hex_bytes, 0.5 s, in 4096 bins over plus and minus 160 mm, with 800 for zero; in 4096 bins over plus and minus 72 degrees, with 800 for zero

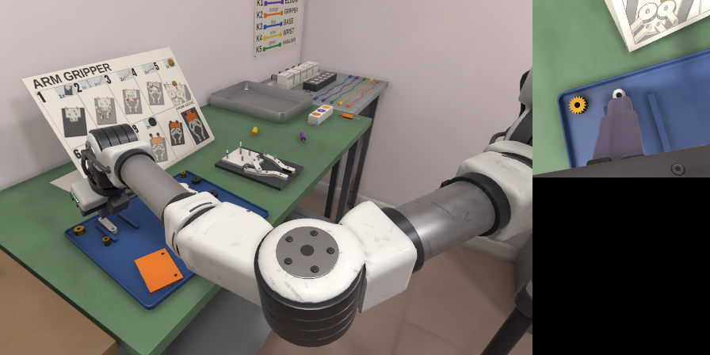R -312 424 529, -41 84 36, 66 0 75, 0. Base. Camera 467, 2 53 85, 100 -4 0

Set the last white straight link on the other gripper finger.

7AA7FE876800800800FFF800800800
